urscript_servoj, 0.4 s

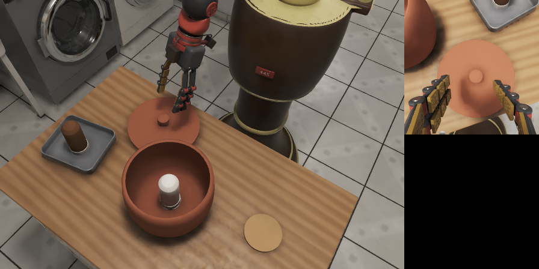R joints 25 7 47 112 -4 -6 4, 457 -200 140, 31 -14 -94, -43 -90 -1, 75. Torso joints 359. Camera 989 115 864, -52 -21 -83, -42 91 4
servoj([0.4434, 0.1135, 0.8174, 1.9594, -0.0717, -0.1034, 0.0739])
rq_move(110)
set_torso([0.359])

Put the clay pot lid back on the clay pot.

servoj([0.4556, 0.1172, 0.8335, 1.9609, 0.0262, -0.1250, -0.0188])
